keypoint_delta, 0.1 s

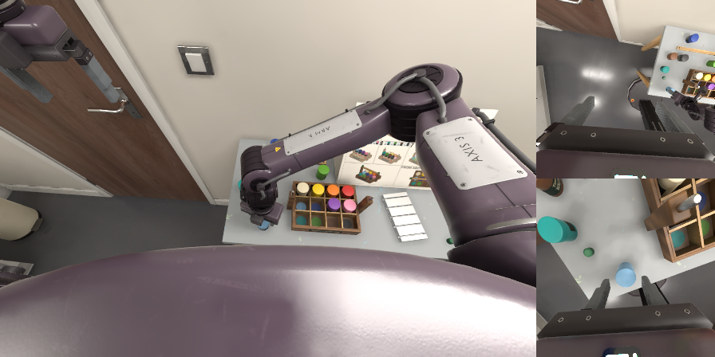R -16 648 199, 0 100 0, 92 0 -38, 56. L -332 256 301, 0 100 0, 100 0 0, 110. Base. Head 0 62. Camera 728, 0 88 47, 100 0 0

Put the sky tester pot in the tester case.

R500521500500501500500501500 L500500500500500500500500500 B500500500 E500500
